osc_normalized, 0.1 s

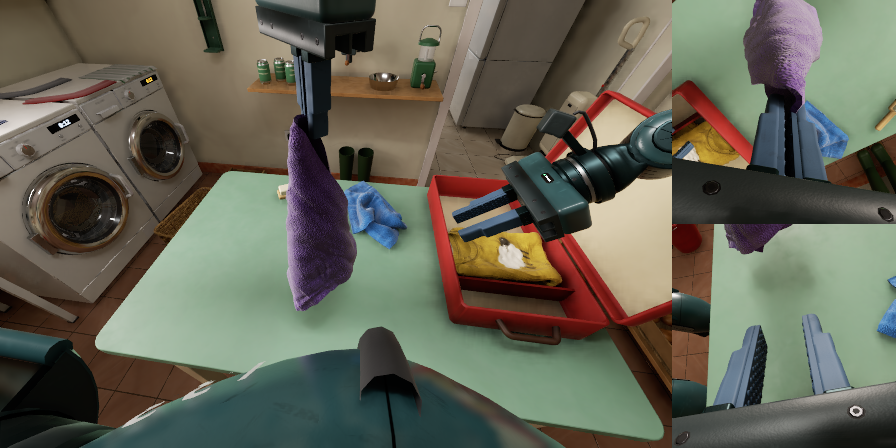R 396 -140 238, -6 77 -64, 100 8 0, 28. L 371 74 387, 1 1 -100, 71 70 2, 3. Base. Head 9 46. Camera 109 12 507, 69 10 -72, 15 -99 0

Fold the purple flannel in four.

[-0.012, -0.002, -0.014, 0.037, 0.013, 0.025, 0.49, -0.036, -0.020, 0.002, -0.002, -0.001, -0.082, 1.00, 0.000, 0.000, 0.000, 0.000, 0.000]
